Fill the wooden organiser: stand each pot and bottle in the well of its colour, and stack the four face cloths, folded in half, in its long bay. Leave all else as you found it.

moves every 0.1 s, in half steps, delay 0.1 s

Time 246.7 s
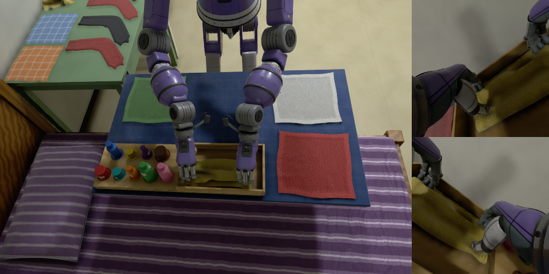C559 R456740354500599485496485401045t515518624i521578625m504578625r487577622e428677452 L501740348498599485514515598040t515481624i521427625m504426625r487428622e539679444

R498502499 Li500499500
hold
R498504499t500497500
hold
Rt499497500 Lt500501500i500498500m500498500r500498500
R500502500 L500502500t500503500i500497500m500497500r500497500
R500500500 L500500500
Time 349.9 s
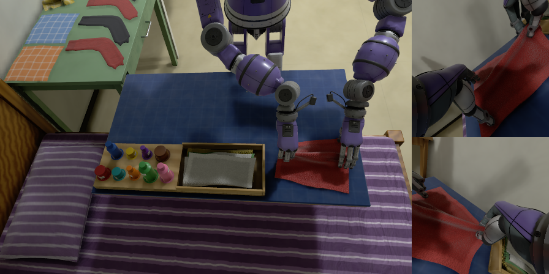C559 R541732362500600496492496400001t515543622i518559625m504560625r487554622e487666436 L589742366498599485518516597096t516507623i521394624m504394625r487393622e629663454

L502502511t502503499
L500502510
Lt498502499
Lt501502499
Lt498502499
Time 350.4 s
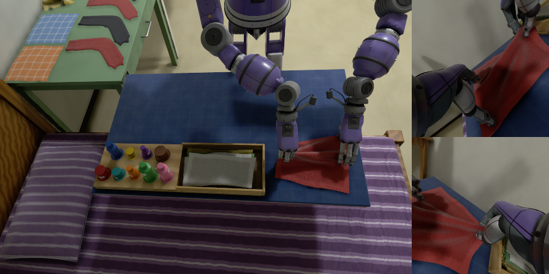C559 R541732362500600496492496400001t515543622i518559625m504560625r487554622e487666436 L589742368498599485518516597096t517508623i521394624m504394625r487393622e630663455

Lt501502500
Lt497501500
Lt501501500
Lt498500500
Lt501501500
Lt498501500
Lt501501500
Lt499501500
hold
Lt499501499
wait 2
Lt501501500
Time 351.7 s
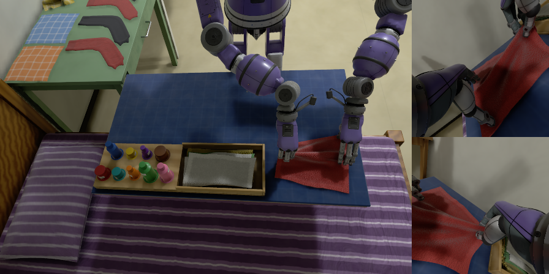C559 R541732362500600496492496400001t515543622i518559625m504560625r487554622e487666436 L589742368498599485518515597096t517508623i521394624m504394625r487393622e630663455

Lt497500500
Lt501501500
Lt497500500
Lt501501500
Lt498501500
Lt501501500
Lt498501500
Lt501502499
Lt499501499
Lt501502499
Lt498501500
Lt501501500
Lt497500500
L500500500t499497502i500505501m500503500r500503500
L500492500t498498502m500505500r500505500
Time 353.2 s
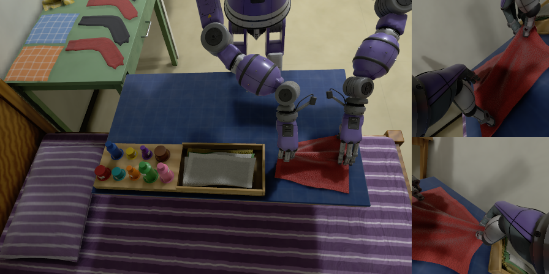C559 R541732362500600496492496400001t515543622i518559625m504560625r487554622e487666436 L589742368498599485518516597096t517508623i521394624m504394625r487393622e630663455

L501484496503500500500t498496502i500507501m500505500
L500480490506500499500t499497500m500505500r500504500
L498482486507500500500t500498500i500502500m500501500r500506500
L498488479507500500500t500488501i500507501m500504500r500507500
L497494473507500497500t500497500i500504500m500505500r500502500e485484469
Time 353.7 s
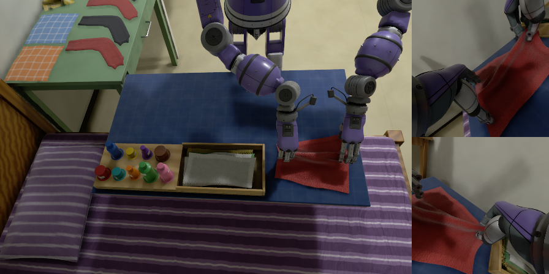C559 R541732362500600496492496400001t515543622i518559625m504560625r487554622e487666436 L589738367498599488518512598087t515504625i521403626m504400625r487400622e630660453

L495496472507500497500t500498499i500503499r500504500
L495498472506500499500t500500499i500502499m500505500r500504500
L498502476506500499500t500497500i500504500m500505500
L496502478507500497500t500495500i500506500m500505500r500504500
L497506483506500499500i500506500m500505500r500504500
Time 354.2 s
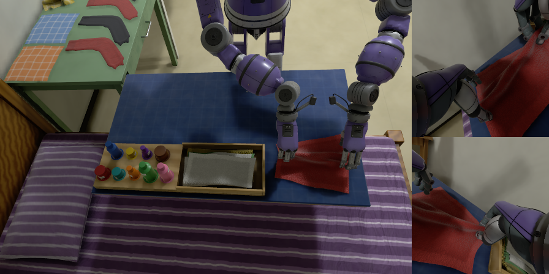C559 R541732362500600496492496400001t515543622i518559625m504560625r487554622e487666436 L588738360499600494518506598074t515497624i521409625m504408625r487407622e625657445

L500508490504500501500t500496500i500504500m500505500r500504500
L498512496503500500500t500497500m500505500r500505500
L500512497t500493500i500505500m500502500
L500514500t500499500i500501500m500502500r500501500
L500514500t500496500i500502500m500502500r500501500
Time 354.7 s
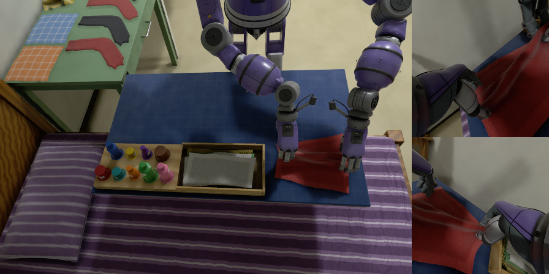C559 R541732362500600496492496400001t515543622i518559625m504560625r487554622e487666436 L587741357500600498518502598058t515489625i521418625m504415625r488414622e621658442

L500512500t500502500i500498500m500501500
L502512501
L502510501
L500506500
L500504500
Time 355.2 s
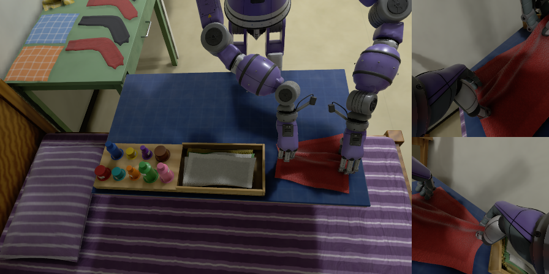C559 R541732362500600496492496400001t515543622i518559625m504560625r487554622e487666436 L587743357500600498518502598059t515490625i521416625m504416625r488415622e620660441

L500506500
hold
Lt500501500
Lm500499500
hold
Lt500498500i500502500m500501500r500502500
Lt500494500i500504500m500502500r500507500
Lt501487499i500507500m500504500
Lt501483498i500509499m500505499
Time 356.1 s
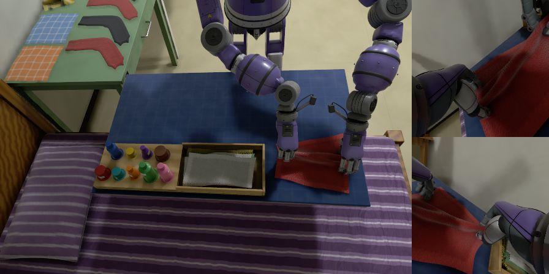C559 R541732362500600496492496400001t515543622i518559625m504560625r487554622e487666436 L587744357500600498518502598057t515490624i521418625m504417625r488419622e620660441

Lt501481498i500509499m500506499r500503500
L500504500i500508499m500507499r500505500
Lt500495500i500505500r500507500
Lt500500501m500504500r500507500
Lt500502501m500503501r500505500
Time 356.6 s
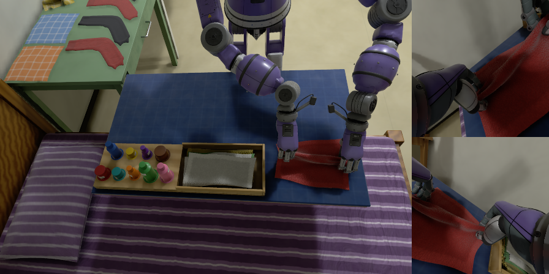C559 R541732362500600496492496400001t515543622i518559625m504560625r487554622e487666436 L587744357500600498518502598031t516472623i521429624m504425624r488426622e620660441

Lt500503500i500501500m500501501r500502500
Lt500506501i500497501m500499501r500497500
Lt500510501i500494501m500496501r500493500
Lt500510501i500494500r500492500
Lt500510501i500494500m500495500
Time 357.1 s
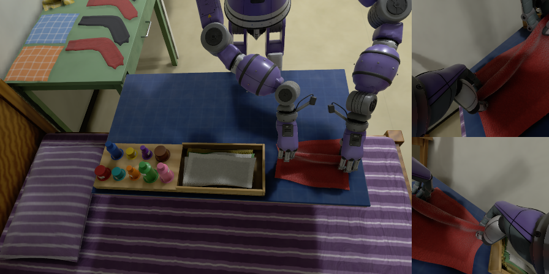C559 R541732362500600496492496400001t515543622i518559625m504560625r487554622e487666436 L587744357500600498518502598036t515477624i521426625m504426625r488426622e620660441

Lt499509501m500496500
Lt499509500i500497500
Lm500498500
Lt500499500i500501500m500499500r500504500
Lt501490500i500504500m500502500r500505500
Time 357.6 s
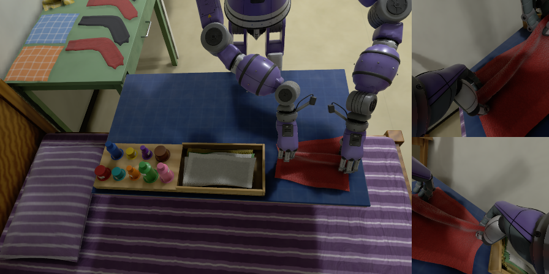C559 R541732362500600496492496400001t515543622i518559625m504560625r487554622e487666436 L587744357500600498518502598047t515484624i521422625m504422625r488422622e620660441

Lt501481497i500509499m500504499
Lt502474494i500513498m500507499
Lt502479494i500511498m500507499r500502500
Lt501491498m500506500r500504500
Lt500502502i500502500r500506500
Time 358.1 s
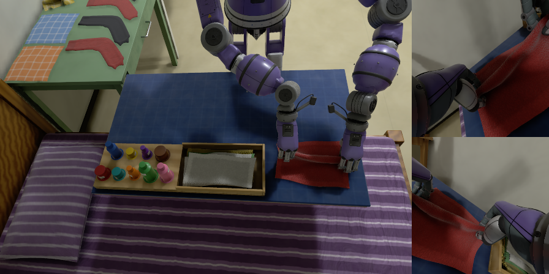C559 R541732362500600496492496400001t515543622i518559625m504560625r487554622e487666436 L587744357500600498518502598015t516460619i521433624m504428624r488427622e620660441

Lt499506503
Lt499508503i500499501m500500501r500502500
Lt499510503i500498501m500501501
Lt499511503i500497502r500499500
Lt499507502i500499501r500501500
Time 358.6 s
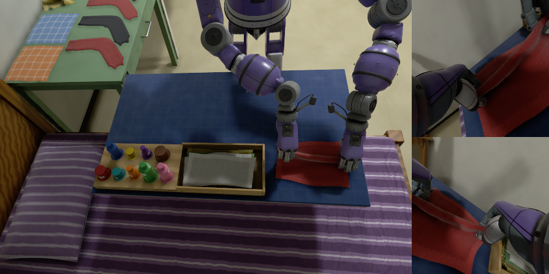C559 R541732362500600496492496400001t515543622i518559625m504560625r487554622e487666436 L587744357500600498518502598018t516465622i521434624m504431625r488433622e620660441

Lt500501500r500504500
Lt501494499i500503499m500502500
Lt501489497i500505498m500503499
Lt501488497i500506498m500504499
Lt502483494i500510497m500506498r500501500
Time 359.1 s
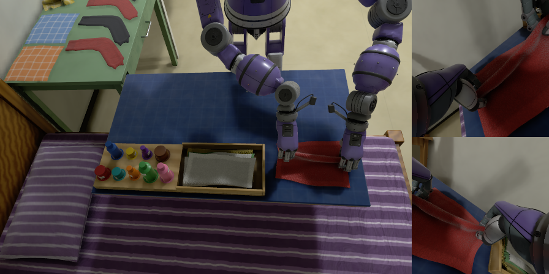C559 R541732362500600496492496400001t515543622i518559625m504560625r487554622e487666436 L587744357500600498518502598012t516462622i521437624m504433624r488436622e620660441

Lt502483493i500510497m500506498
Lt502483492i499512496m500506498r500502500
Lt502483492m500505499
Lt502483492i499513496m500505499r500502500
Lt502482491i500514496r500502500
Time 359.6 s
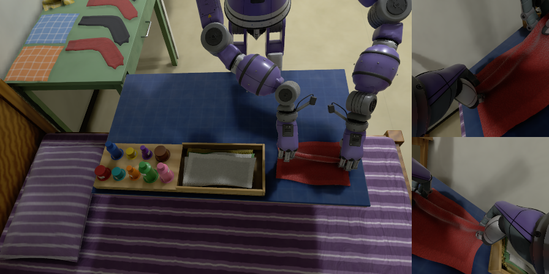C559 R541732362500600496492496400001t515543622i518559625m504560625r487554622e487666436 L587744357500600498518502598001t516455620i520439623m504440623r488439622e620660441

Li500515496m501505499r500502500
Lt502481491i500515495r500502500
Lt503480490i499516494m500506498r500502500
Lm500506498r500502500
Lt502479490i499516494
Lr500501500
Li499517494r500501500
Lt502479489m500507498r500501500
Lr500501500
Li499518493r500501500
L500502500t503478489r500501500
L500498500m501507497
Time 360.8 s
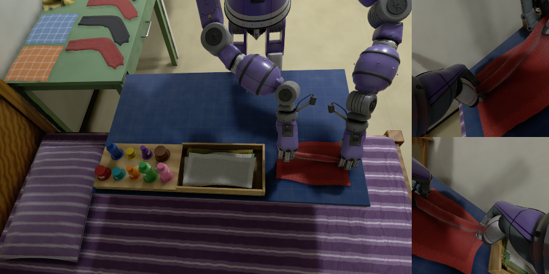C559 R541732362500600496492496400001t515543622i518559625m504560625r487554622e487666436 L587744357500600498518502598000t516455621i521440625m504441624r488444622e620660441

L500494500
L500488500
L500480500r500501500
L502474501497500500500i499519493
L502472501
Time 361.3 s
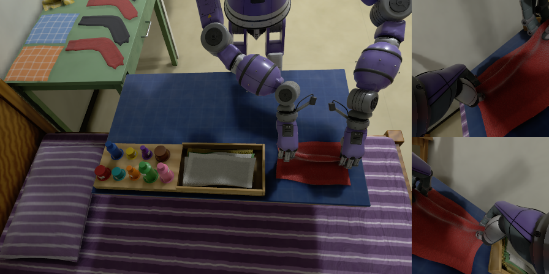C559 R541732362500600496492496400001t515543622i518559625m504560625r487554622e487666436 L587740357500600498518502598000t516455622i521440625m505441624r488445622e621659442

R502496501497500500500 L502470501t502477488
R500488503 L502466501497500500500m500508497
R499476504497498500500e483490493 L498460503494500501500
R501464506494498501500e475486490 L501452506494500501500
R502454511492500501500 L501446508493498503500
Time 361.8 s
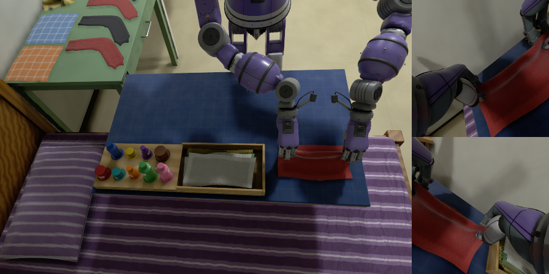C559 R541728362499600493493493400001t515543622i518559625m504560625r487554622e485665436 L587730358500600494518506598000t517455622i522440625m504442625r488445622e626655444

R500446520493498500500 L501442513493498503500r500501500e530472519
R495444524493498500500 L497440518493498503500
R490452527494498501500 L492446524494498501500
R481466533496498502500 L483460530494498501500
R471478536 L474472536
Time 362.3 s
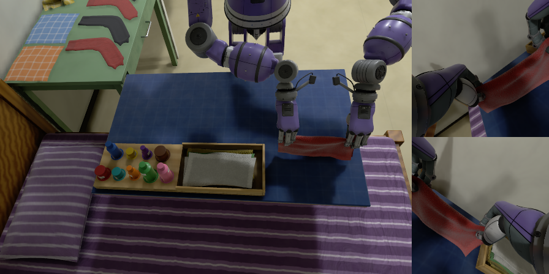C559 R539714369499599485495485401001t515544622i518560625m504560625r487554622e473663434 L586714364498599486516514598000t517455622i522440625m504442625r488446622e635648451

R461486541500500500500 L464482543
R457492543500498500500e440502511 L457492546498500499500
R454494546e439500513 L454494546
R453492545500498500500e442500515 L454492546500498500500
R454494543e444502519 L453494548
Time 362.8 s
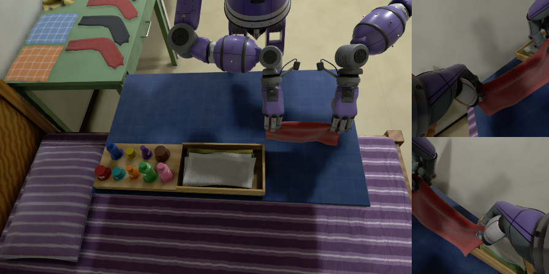C559 R529711380499599484496484401001t515544622i518560625m504560625r487554622e460664436 L576711375499599485515515598000t517455622i522440625m504442625r488446622e636649454

R454496540e449500520 L454494543499498502500
R451496537500500500500e448498521 L452496539
R449496530e446496523 L448496534
R443498521e445492525 L444498526
R441500514e446488527 L441500517
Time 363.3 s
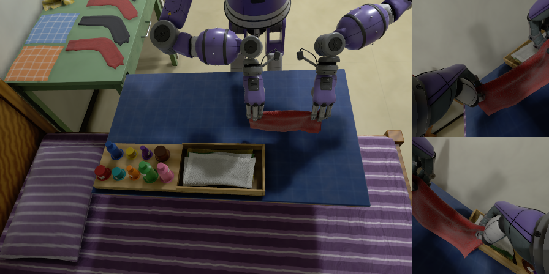C559 R515709390500599484497484401001t515544622i518560625m504560625r487554622e445664443 L562709386498599484514516598000t517455622i522440625m504442625r488446622e634652453

R439502510e445488529 L437500512
R437502509e445486532 L436500510
R435502508e445484535 L435502508
R437498506e450482535 L437500506
R438502507e451482537 L435502508
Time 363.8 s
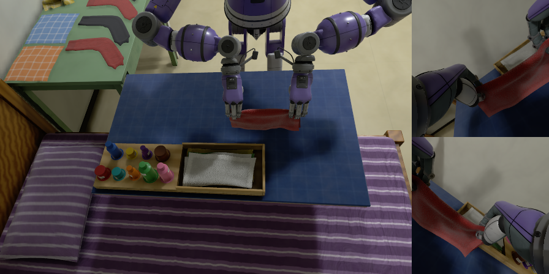C559 R498709393500599484497484401001t515544622i518560625m504560625r487554622e429660451 L545709389498599484514516598000t517455622i522440625m504442625r488446622e623659445

R437502506e452480539 L434500506
R435502505e456478540 L435500505
R436502503e458476541 L435502505
R437502502 L434502502
R437504499 L435502498
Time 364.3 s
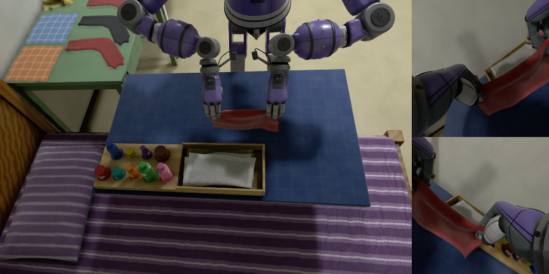C559 R481710394500599484497484401001t515544622i518560625m504560625r487554622e417654462 L527710390498599485514516598000t517455622i522440625m504442625r488446622e608665437

R439504496502500501500 L439504496501500498500e440508477
R443502493 L442504495e442504478
R450502494 L449504495e452504485
R459502495 L459502495502500501500
R468502497 L466500495
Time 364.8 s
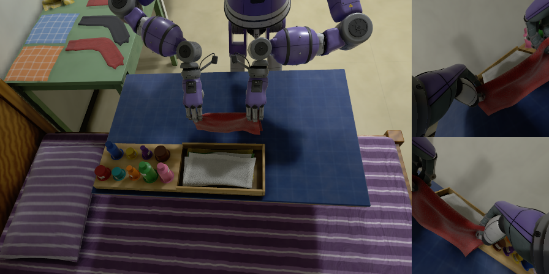C559 R465711393499599485497485401001t515544622i518560625m504560625r487554622e410649471 L511711389499599485514515598000t517455622i522440625m504442625r488446622e592668432

R474502498501500498500 L474502498
R482502497 L483502500
R490500497 L491502499
L496500499
hold
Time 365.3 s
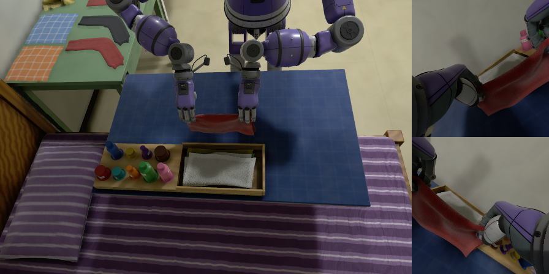C559 R460711393500599485497485401001t515544622i518560625m504560625r487554622e408647475 L506711389499599486514514598000t517455622i522440625m504442625r488446622e586669431

hold
hold
hold
hold
hold
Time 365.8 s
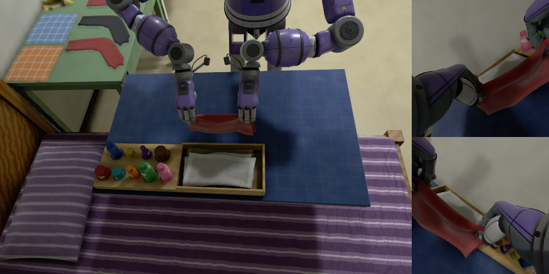C559 R460711393500599485497485401001t515544622i518560625m504560625r487554622e408647475 L506711389498599486514514598000t517455622i522440625m504442625r488446622e586669431

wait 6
R500502497 L500502497
R499504494 L499504492
R498510489502500501500 L499510487
R496514482 L497514483
R496516475 L496516478
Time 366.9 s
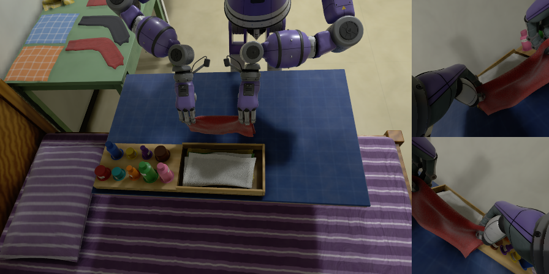C559 R460713391499599486497486401001t515544622i518560625m504560625r487554622e409648473 L506713387498599486514514598000t517455622i522440625m504442625r488446622e585669431

R495518469 L498520469
R496518465 L497520466502500501500
R497516463502500501500 L496516465
R497512463e515502472 L497510463e486490492
R497510463e515500472 L498508462500500500500e485488489
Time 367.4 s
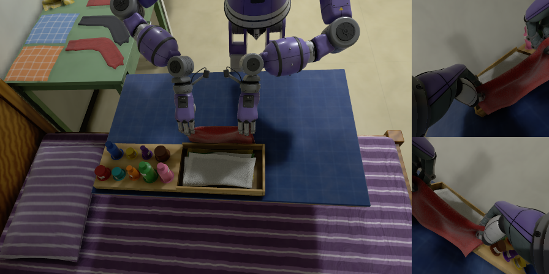C559 R459717382499599487497487401001t515544622i518560625m504560625r487554622e413650467 L505718378498599487514513598000t517455622i522440625m504442625r488446622e582668430

R496508460500500500500 L498508462
R497510463 L497510463502500501500
R496508460500500500500 L496508460
R496508460 L498508462
R498508462501500498500 L497508463501500498500
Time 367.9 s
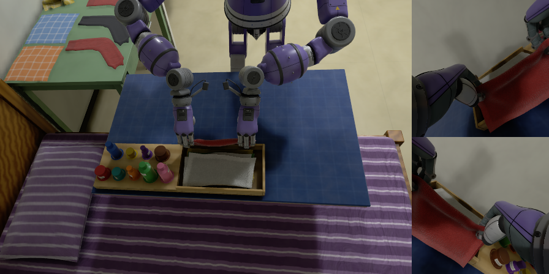C559 R457720371499599488497488401001t515544622i518560625m504560625r487554622e417652459 L504720368498599488514512598000t517455622i522440625m504442625r488446622e577667428

R496510460 L498510462
R495512462502500501500 L497510463502500501500
R497512463 L498512462
R499512464 L497512463500500500500
R496514465500500500500 L497514463
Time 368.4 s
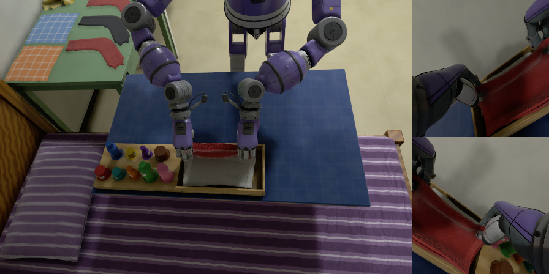C559 R457723362499599489497489401001t515543622i518560625m504560625r487554622e423653453 L503723358498599490514510598000t517455622i522440625m504442625r488446622e571665427

R497516466502500501500 L497514466500500500500
R498516469 L498516469
R499514474501500498500 L498516476502500501500
R498514479e524498480 L498514479
R497512483e520498482 L499512484e471486499
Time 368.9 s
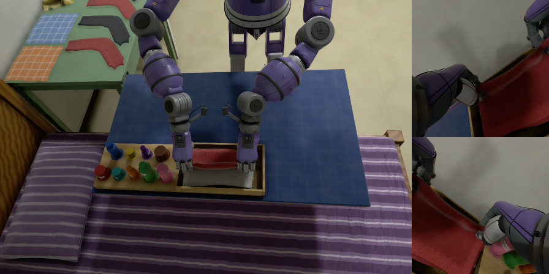C559 R456728352500600491497491400001t515543622i518560625m504560625r487554622e432654446 L502728349498600491514509599000t517455622i522440625m504442625r488446622e559663427

R498508486e515502489 L499508487500498500500e478486496
R500508493 L500506493e482492497
R499504494 L499502494e490494497
hold
R500502500502500501500 L500502500
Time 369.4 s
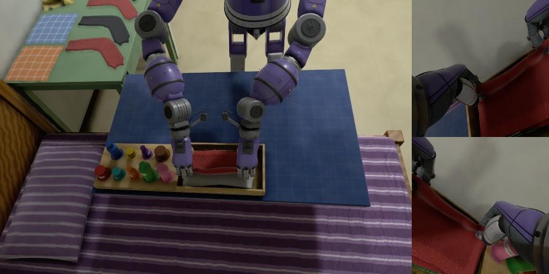C559 R456729350500600491497491400001t515543622i518560625m504560625r487554622e434655444 L502729346498600491513509599000t517455622i522440625m504442625r488446622e556660427

hold
hold
R501500496496502499500 L500504497497502498500
R500502493491502499500t502515493i502485494m500493497r500502500 L500506493493502500500t501484493i498514495m500506498r500498500
R500504490488500499500t500498500i502498498m500501499r500508500 L499506492490500500500t499503500i498502499m500498500r500492500
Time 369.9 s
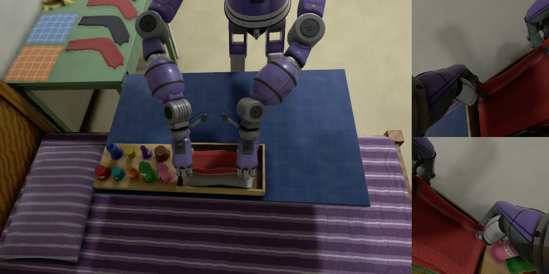C559 R456730349499600490497490401001t515543622i518560625m504560625r487554622e435655444 L502730346499600490514510599000t517455622i522440625m504442625r488446622e555660427

R498504489487500501500t499486502i503505500m500505500r501508499 L503504490487500501500t498516502i499495499m500493500r500489500
R499502487486500502500t499484503i502506500m500506500r500508500 L499500487486500502500t499518502i499494499m500492500
R499502487486500499500t499484503i502507501r500506500 L501500486486500502500t499517502i500494500r500494500
R499500487486500499500t500494501i500503500 L498500486486500502500t500506501i500497501
R499498487487500501500t500499500 L499498487487500501500t500501500i500500501r500499500
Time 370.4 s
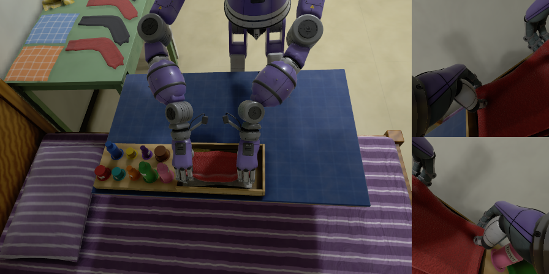C559 R455730346500598478497478402023t515528624i521566625m504566625r488564622e435659446 L502730342498598479514521597023t515472624i521434625m504434625r488435622e555662428

R499490487490500500500t500502499i500499500 L500492490490500500500t500498500
R499486492494500501500t500502500 L499486492494500501500i500501500
R498484499t500501500 L500482497m500501500
R499482504 L499482504
R500470510503500500500 L503472510502500501500
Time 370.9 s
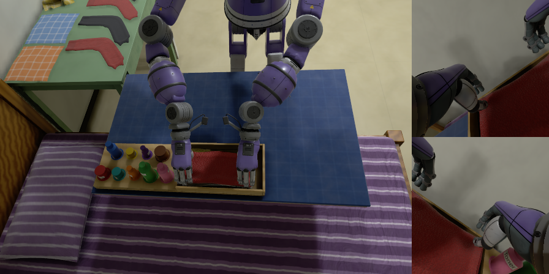C559 R455727343499596471497471404023t515528624i521566625m504566625r488566622e434660447 L502727340497596472514528595023t515472624i521434626m504434625r488434622e557662428

R503458517 L501460516503500500500
R502452531504500501500 L503450530506500499500e554484483
R500450547506500499500e450466528 L503448547e563484484
R500454562 L510456561503500500500
R503464571503500500500t500497500i500503500m500503500r500503500 L511464570503500500500t500503500i500497500m500497500r500497500
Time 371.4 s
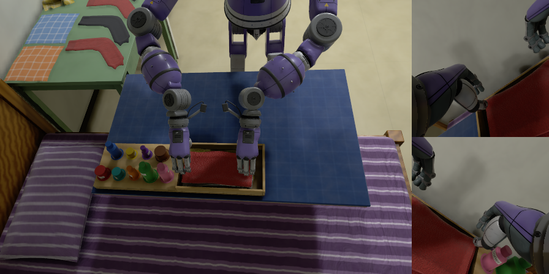C559 R455715352499597474496474404023t515528624i521566625m504566625r488566622e423653454 L502715348497596474514526596023t515472624i521434626m504435625r488434622e572659424

R501472577t500491500i500509500m500508500r500509500 L512470575506500499500t500508500i500491500m500491500r500491500
R499474576503500500500t500486500i500514500m500513500r500511500 L512474575t500513500i500486500m500486500r500489500
R495480578t500485500i500515500m500515500r500512500 L514482577t500515500i500485500m500485500r500488500e543500506
R494486580503500500500m500510500r500511500 L517486576503500500500r500489500e538500505
R493488581504498501500r500507500 L518488577e536504509
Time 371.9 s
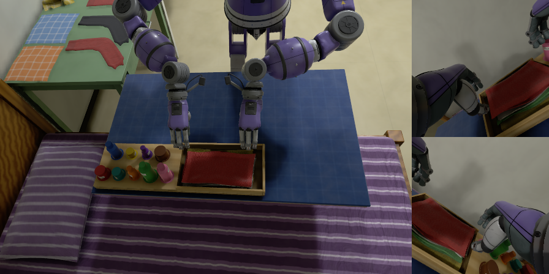C559 R456708371499597475496475403050t515515624i521580625m504580625r488578622e413650466 L506708367497597476514524596049t515485624i521420626m504421625r488422622e583660425

R493490579 L520492578504500498500e532508511
R492490580504500498500 L521490577e529508511
R492492580 L519492576e526508512
R491492577503500500500 L519492576503500500500e522508511
R492492569 L517494569e517508510
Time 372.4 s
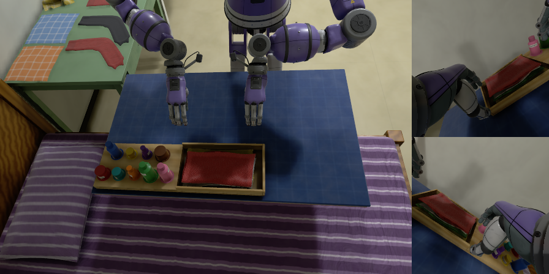C559 R453704395499597477496477403060t515510624i521584625m504584625r487585622e403642484 L512704390497597477514523596060t515490624i521416626m504416625r488415622e594662429

R494492560503500500500 L514494559504500498500
R495492551 L513494551
R495496541503500500500 L511498540503500500500
R497498532 L508498530
R499498522 L505498521
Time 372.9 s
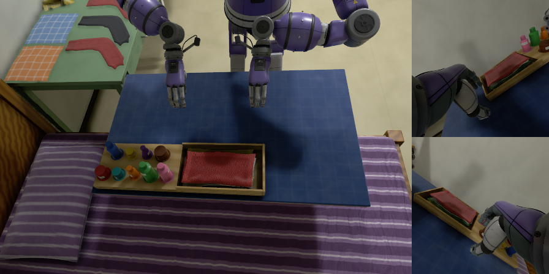C559 R452702409500598478496478402060t515510624i521584625m504584625r487585622e401637493 L516703404497598479514521597060t515490624i521416626m504416625r488415622e596664431

R498498513 L503500512
L501500506
hold
hold
hold
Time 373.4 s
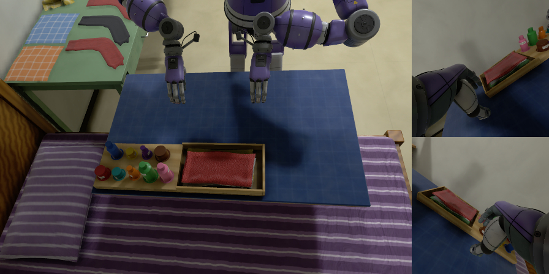C559 R452702412500598479496479402060t515510624i521584625m504584625r487585622e400636496 L517702407498598479514521597060t515490624i521416626m504416625r488415622e597665431

hold
hold
hold
hold
hold
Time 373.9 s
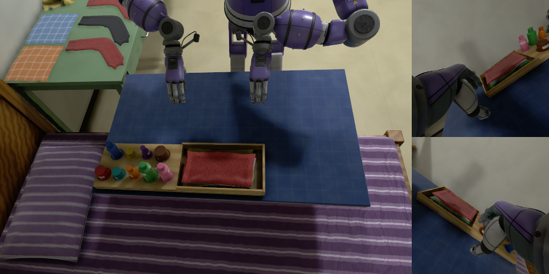C559 R452702412500598479496479402060t515510624i521584625m504584625r487585622e400636496 L517702407498598479514521597060t515490624i521416626m504416625r488415622e597665431

hold
hold
hold
hold
hold
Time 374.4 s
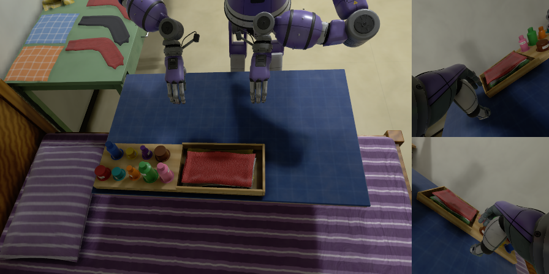C559 R452702412500598479496479402060t515510624i521584625m504584625r487585622e400636496 L517702407498598479514521597060t515490624i521416626m504416625r488415622e597665431

done
